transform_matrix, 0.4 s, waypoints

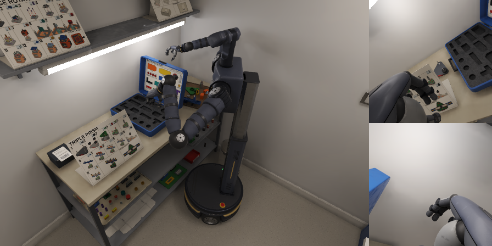R 506 -559 351, 47 -3 -88, 69 -61 39, 54, tips 15 13 124, 24 82 126, 7 81 126, -10 40 66, -21 39 60. L 437 203 385, 0 0 -100, -94 34 0, 21, tips 15 -29 125, 24 -65 125, 7 -65 125, -10 -41 66, -21 -39 60. Base. Camera 119 1305 1192, 10 -76 -64, -99 -15 2
right matrix: 0.547 0.690 0.475 0.506 0.794 -0.608 -0.032 -0.559 0.267 0.394 -0.879 0.351; gripper: 0.054; thumb: 0.015 0.013 0.124; index: 0.024 0.082 0.126; middle: 0.007 0.081 0.126; ring: -0.010 0.040 0.066; little: -0.021 0.039 0.060
left matrix: -0.343 -0.939 -0.003 0.437 -0.939 0.343 0.003 0.203 -0.001 0.004 -1.000 0.385; gripper: 0.021; thumb: 0.015 -0.029 0.125; index: 0.024 -0.065 0.125; middle: 0.007 -0.065 0.125; ring: -0.010 -0.041 0.066; little: -0.021 -0.039 0.060
base: 0.000 0.000 0.000

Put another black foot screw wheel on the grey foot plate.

right matrix: 0.714 0.684 0.149 0.504 0.696 -0.717 -0.038 -0.621 0.081 0.131 -0.988 0.203
left matrix: -0.343 -0.939 -0.004 0.437 -0.939 0.343 0.003 0.202 -0.002 0.004 -1.000 0.385; gripper: 0.022; thumb: 0.015 -0.028 0.125; index: 0.024 -0.066 0.126; little: -0.022 -0.039 0.059
